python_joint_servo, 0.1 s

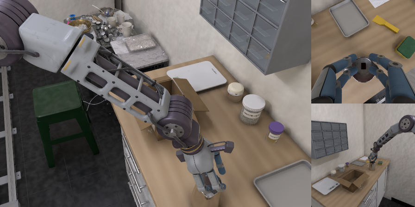R joints 31 63 64 0 26 90, 889 -425 1004, 40 -23 -89, -50 -86 0, 28, tips 18 -22 146, 18 22 147, -18 22 147, -18 -22 147. Torso joints 577. Camera 586 -759 1701, 27 66 -70, 93 -37 0
arm.servo_j([0.532, 1.094, 1.112, 0.005, 0.452, 1.563])
arm.gripper.move(0.028)
arm.move_thumb(0.018, -0.022, 0.146)
arm.move_index(0.018, 0.022, 0.147)
arm.move_middle(-0.018, 0.022, 0.147)
arm.move_ring(-0.018, -0.022, 0.147)
torso.move(0.577)

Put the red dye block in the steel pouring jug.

arm.servo_j([0.533, 1.034, 1.155, 0.005, 0.469, 1.563])
arm.gripper.move(0.038)
arm.move_thumb(0.018, -0.029, 0.146)
arm.move_index(0.018, 0.029, 0.147)
arm.move_middle(-0.018, 0.029, 0.147)
arm.move_ring(-0.018, -0.029, 0.147)
